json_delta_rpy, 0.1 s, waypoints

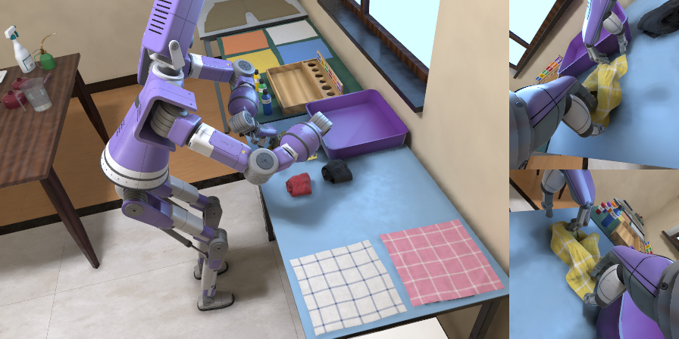R 542 -52 798, 13 4 -99, -17 98 2, 35, tips 15 22 124, 21 72 125, 4 72 125, -12 72 122. L 387 9 801, -4 14 -99, -93 -37 -2, 36, tips 15 -21 124, 21 -72 126, 4 -72 125, -13 -73 122. Base. Camera 203 -1318 1876, 6 75 -66, 97 -20 -13

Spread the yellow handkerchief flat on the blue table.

{"right": {"position": {"x": 0.2, "y": -1.0, "z": -18.5}, "rotation": {"roll": 0.0, "pitch": -0.1, "yaw": -0.1}, "thumb": {"thumb_x": 0.2, "thumb_y": 0.1, "thumb_z": 0.0}, "index": {"index_x": 0.0, "index_y": 0.6, "index_z": 0.8}, "middle": {"middle_x": -0.1, "middle_y": 1.6, "middle_z": 0.0}, "ring": {"ring_x": -0.1, "ring_y": 1.3, "ring_z": 0.0}}, "left": {"position": {"x": 0.0, "y": -0.8, "z": -21.5}, "rotation": {"roll": -0.1, "pitch": 0.1, "yaw": 0.0}, "thumb": {"thumb_x": 0.1, "thumb_y": 0.4, "thumb_z": 0.0}, "index": {"index_x": 0.0, "index_y": 0.8, "index_z": 0.0}, "middle": {"middle_x": -0.3, "middle_y": -0.7, "middle_z": 0.1}}, "base": {"forward": -0.1, "left": 0.3, "turn_left": 0.0}}
